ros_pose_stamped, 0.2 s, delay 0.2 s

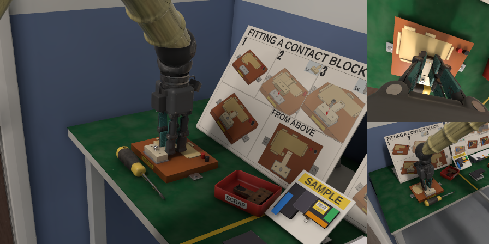R 772 -155 42, 0 0 -100, -32 -95 0, 17. Base. Camera 48 -749 529, 72 56 -42, 63 -78 4
pose: {position: {x: 0.7723, y: -0.1552, z: 0.0419}, orientation: {x: -0.986, y: 0.165, z: -0.001, w: 0.000}}
gripper: {position: 0.0174}
base: {forward: 0.0000, left: 0.0000, turn_left: 0.000}

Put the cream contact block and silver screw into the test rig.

pose: {position: {x: 0.7730, y: -0.1547, z: 0.0413}, orientation: {x: -0.986, y: 0.165, z: 0.000, w: -0.003}}
gripper: {position: 0.0275}
